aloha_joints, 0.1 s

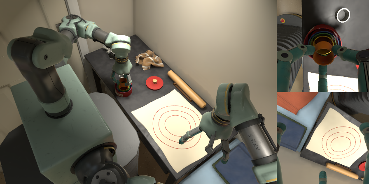R joints 100 52 -78 124 -120 128 119, 387 -234 1092, 0 0 -100, 0 100 0, 142, tips 0 -82 147, 71 41 147, -71 41 147. L joints 68 60 -74 134 -140 117 70, 353 266 923, 0 0 -100, 79 61 0, 36, tips 0 28 146, 22 -13 146, -22 -13 146. Torso joints 389. Base. Camera 32 -342 1732, 34 50 -80, 84 -55 2
[1.185, 1.050, -1.297, 2.337, -2.435, 2.035, 1.227, 0.25, 0.000, 0.028, 0.146, 0.022, -0.013, 0.146, -0.022, -0.013, 0.146, 1.738, 0.908, -1.361, 2.169, -2.092, 2.243, 2.071, 1.00, 0.000, -0.082, 0.147, 0.071, 0.041, 0.147, -0.071, 0.041, 0.147, 0.389, 0.000, 0.000, 0.000]

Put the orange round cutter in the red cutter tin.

[1.179, 1.052, -1.298, 2.336, -2.437, 2.030, 1.227, 0.15, 0.000, 0.021, 0.144, 0.013, -0.007, 0.142, -0.013, -0.007, 0.142, 1.738, 0.908, -1.361, 2.169, -2.092, 2.243, 2.071, 1.00, 0.000, -0.082, 0.147, 0.071, 0.041, 0.147, -0.071, 0.041, 0.147, 0.389, 0.000, 0.000, 0.000]
